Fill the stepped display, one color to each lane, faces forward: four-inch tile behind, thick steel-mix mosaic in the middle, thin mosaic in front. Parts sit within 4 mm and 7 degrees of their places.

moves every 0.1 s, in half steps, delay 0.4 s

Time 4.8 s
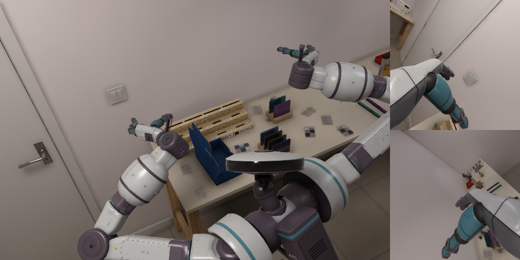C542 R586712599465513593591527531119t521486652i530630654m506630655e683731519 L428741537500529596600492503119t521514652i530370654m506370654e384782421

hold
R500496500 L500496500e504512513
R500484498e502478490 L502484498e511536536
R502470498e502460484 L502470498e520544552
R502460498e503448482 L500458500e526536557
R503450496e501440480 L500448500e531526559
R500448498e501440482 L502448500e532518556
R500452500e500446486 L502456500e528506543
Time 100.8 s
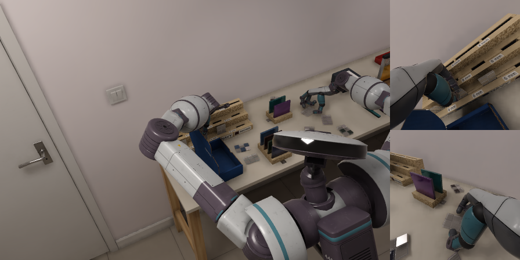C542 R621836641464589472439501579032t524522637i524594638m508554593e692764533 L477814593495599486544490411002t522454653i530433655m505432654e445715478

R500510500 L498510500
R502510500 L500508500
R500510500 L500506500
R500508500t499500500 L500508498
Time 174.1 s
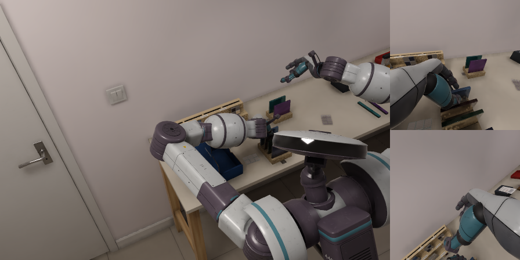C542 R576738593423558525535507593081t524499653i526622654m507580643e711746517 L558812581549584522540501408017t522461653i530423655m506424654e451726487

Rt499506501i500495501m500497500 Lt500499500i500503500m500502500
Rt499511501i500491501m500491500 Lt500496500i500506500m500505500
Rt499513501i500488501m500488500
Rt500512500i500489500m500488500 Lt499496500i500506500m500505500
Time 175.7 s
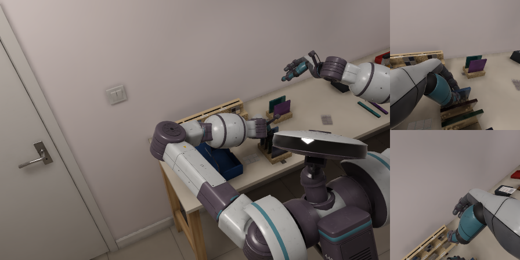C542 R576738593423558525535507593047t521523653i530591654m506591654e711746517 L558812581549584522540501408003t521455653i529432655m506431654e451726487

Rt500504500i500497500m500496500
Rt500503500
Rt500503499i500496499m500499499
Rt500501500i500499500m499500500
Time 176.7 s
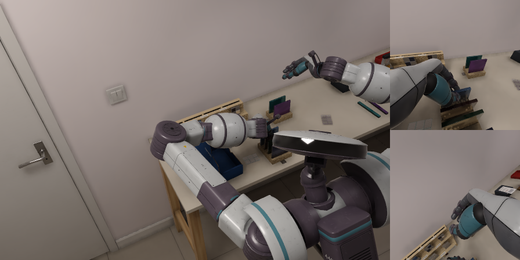C542 R576738593423558525535507593016t522540653i530575654m506577654e711746517 L558812581548585523540502408002t521455653i530433655m505432654e451725487

hold
hold
hold
L500494500
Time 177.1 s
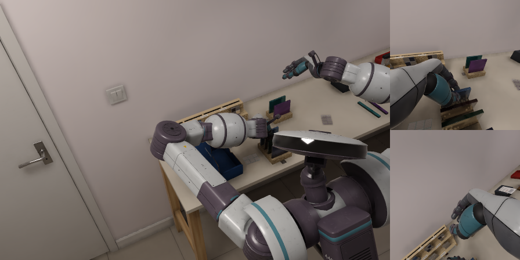C542 R576738593423558525535507593016t521540653i530576654m506576654e711746517 L558812581548585523540502408002t521455653i530433655m505432654e451725487

L500484500
L500470500e501474494
L498456500e503464492
L494442501498500502500e504452488
L485428504e503440482
L468422511498500502500e492436470
L449416518e484440461
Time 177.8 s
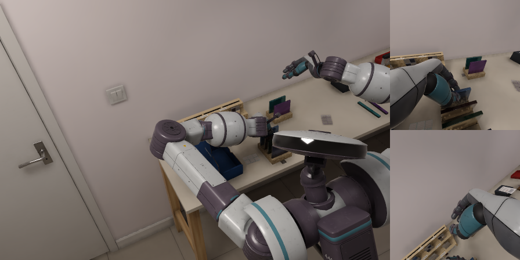C542 R576738593423558525535507593016t521540653i530576654m506576654e711746517 L558809581548585523540502408002t521455653i530433655m505432654e451723487

L434412522e479442454
L432412522e479448454
L430416522e480456456
R500502498498500498500 L428426523500500502500e480466458
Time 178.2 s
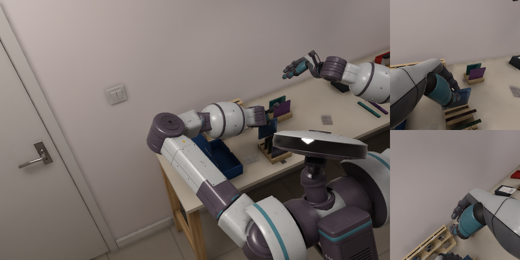C542 R577738593423558525535507593016t521540653i530576654m506576654e711746517 L555795582547586522540501408002t521455653i530433655m505432654e451711482

R497516495501494496500 L416446530e477482464
R491534491501488494500 L408472532e474500472
R484560483502480490500 L399490535500500502500e471512475
R479578477502472486500 L393500536e471522479
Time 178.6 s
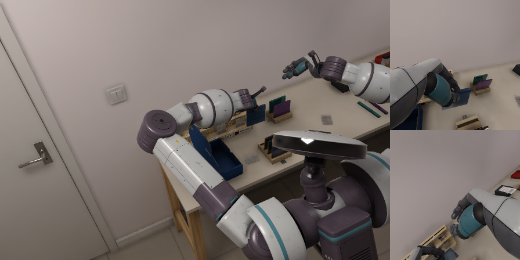C542 R576738593423558525535507593016t521540653i530576654m506576654e711746517 L540776587547586521540501408002t521455653i530433655m505432654e446700472

R478590472502468484500 L393500536500498502500e474524484
R478590472502468484500 L393498536500498502500e476526486
R480590471502468484500 L396498534500498502500e481524491
R478590470502466484500 L396502534500498502500
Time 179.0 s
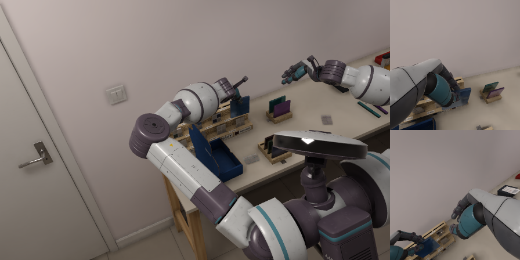C542 R575745591424562519527504596016t521540653i530576654m506576654e712747516 L521769594545587521540501408002t521455653i530433655m505432655e440699466

R476592472502466484500 L396506534500500502500
R476592472502468484500 L395510536500500502500
R478592472502468484500e490512511 L397516537e491540509
R480588475502468484500 L406522532e494540513
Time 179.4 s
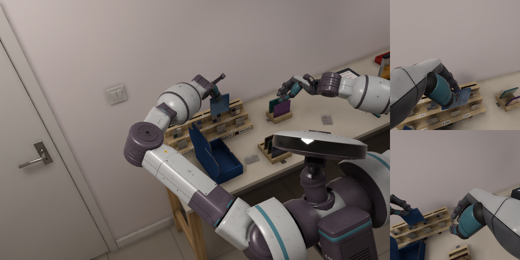C542 R570766584430571503504500600016t521540653i530576654m506576654e714750514 L498769602544587520541501409002t521455653i530433655m505432655e435704463

R484580483502472486500 L433536526500498502500e500536516
R491574491502476488500 L458550520499498504500e503532519
R497556495501482492500 L484548514e504522515
R500536500501488494500 L497536508500498502500
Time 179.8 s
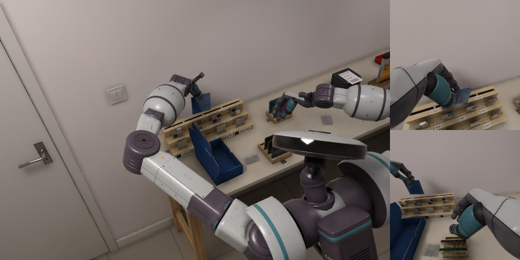C542 R565786577440579488480499598016t521540653i530576654m506576654e712754516 L475771610544588519540500408002t521455653i530433655m505432655e432714464

R500516500 L500516502
hold
R500498498500500500500
hold
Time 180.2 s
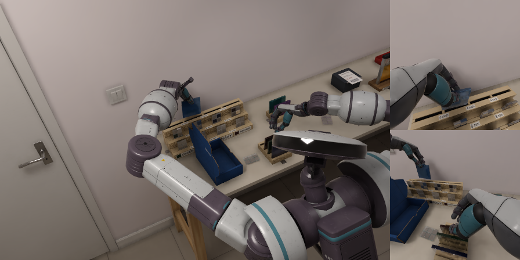C542 R563802574450584480462500593016t521540653i530576654m506576654e709757518 L464781615543589519541500409002t521455653i530433655m505432655e432721467

hold
hold
L502500500502500502500
L506502499504498503500
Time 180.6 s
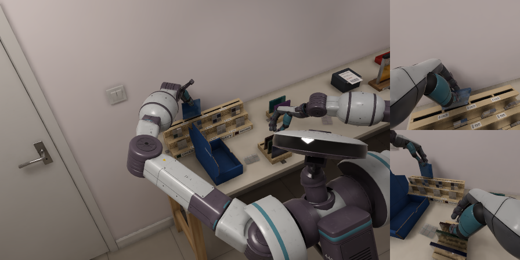C542 R563804574452585479460500591016t521540653i530576654m506576654e709757519 L464783615542589519541500409002t521455653i530433655m505432655e432722467

L509504497504496503500
R500502500502500500500 L507508497t501478492m501508496
R500504500504500503500 L502508500502498500500
R500504498504500503500 L498510502
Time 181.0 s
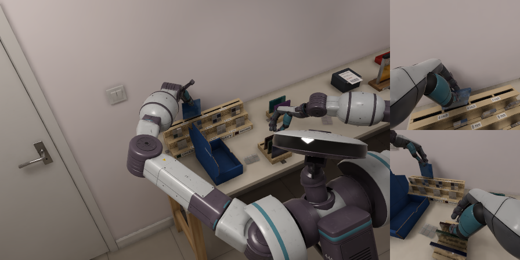C542 R563804574452585479460500591016t521540653i530576654m506576654e709757519 L465783615541589520541501409002t521455653i530433655m505432655e432722467

R498504498504498503500 L500510502
R499506496506498503500 L504506503
R499508496508500503500 L506502503
R499508496506500503500 L502504500500500498500
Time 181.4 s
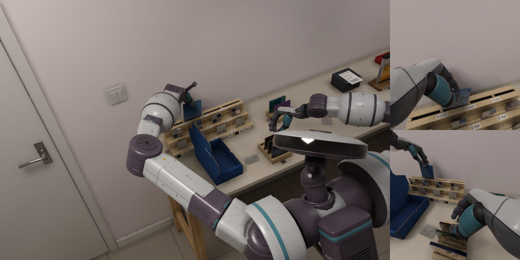C542 R563805574451585480460498591016t521540653i530576654m506576654e709757519 L465785615540589523543503410002t521455653i530433655m506432655e432721467

R500508498 L498508498501500496500
R500508500 L494510497503500494500
R498506500 L492508497503500494500
R498506500 L493508495503500494500
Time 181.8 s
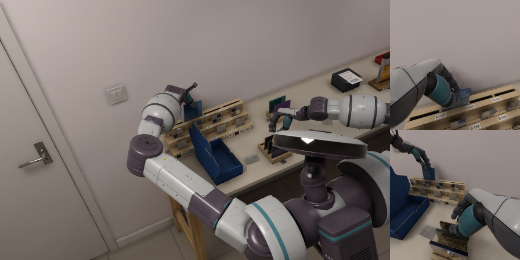C542 R563806573450585483459493591016t521540653i530576654m506576654e710758517 L466787616540589522543503410002t521455653i530433655m506432654e433722468

R500506500 L493508495503500494500
R502508500 L495510495503500496500
R500508500 L496510497503500496500e494506497
R500510498 L498510500e498502500
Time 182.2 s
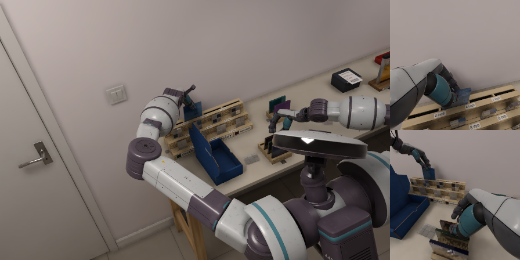C542 R563808573449585484459493591016t521540653i530576654m506576654e710758517 L465789615543587524544503410002t521455653i530433655m506432654e431724467

R500510498 L500508500
R500510500502500500500 L500508500
R500512502 L500512500
Rt499498501
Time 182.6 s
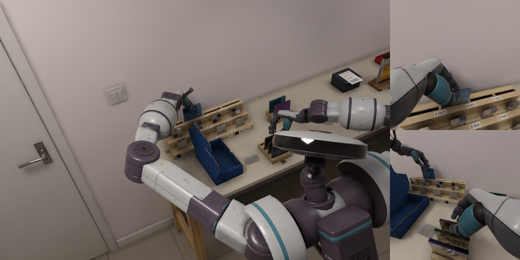C542 R563810573449585484459493591016t521540653i530576654m506576654e710759517 L464791615546585525544503410002t521455653i530433655m506432654e430727465

R500506500t499496501
hold
Rt498495501
Rt498494501
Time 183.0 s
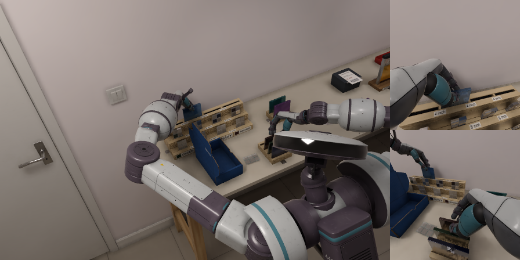C542 R563811573449585484459492591013t522543652i530576654m506576654e710760517 L464791614546585526544503410002t521455653i530433655m506432654e430727465

Rt498499501i500499500m500498500 Lt501485495i500510496m500505497
Rt499503500i500496500m500496500 L502506500t500497499i500502499m500501499
L502500500t500501500i500499500m500499500
Rt499504500i500496500m500496500
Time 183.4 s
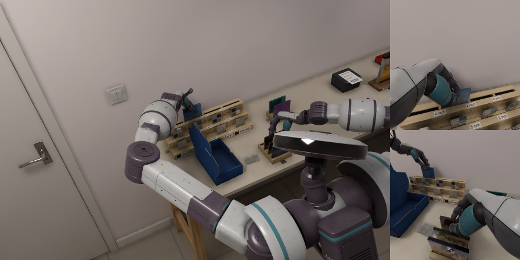C542 R563811573449585484459492591013t523543653i530576654m506576654e710760517 L464791614546585526544503410002t521455653i530433655m506432654e429727465

Ri500496500m500496500 L502500500t500501500i500499500m500499500
Rt499499500i500499500m500501500 Lm500499500
Rt501508497i500495498m500498499 L500498500t500503500i500496500m500496500
Rt502517494i500490496m500496498 L500492500t500506500i500492499m500494500
Rt502519493i500489495m500494497 L502482498
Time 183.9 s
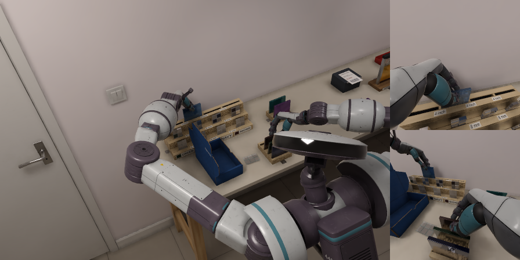C542 R563812573450585484459492591006t522546653i530573654m506573654e710760517 L464791614546585525544503410006t521457653i530431655m506430655e429727465

Rt502517494 L503466496t501502500i500496500
R500496500t501514495i499491497m500495498 L505456493498502500500t501499500e501476494
R500490500 L518450487
R500482500i499490497 L538456480t500498500
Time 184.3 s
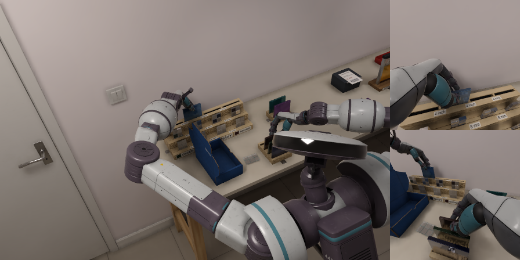C542 R563812573449585484459492591004t522547653i530571654m506572654e710760517 L464790614546585525544503410012t521460653i530428655m506427655e429726465

R500472498 L564482467498502500500
R500458500t502515495i500489496m501495498 L585500461e504466490
R495448507498500498500t502518494i500488496m501494498 L594512456e507460491
R487446518497500495500t502520492i500486494m501493497 L596514454e509466495
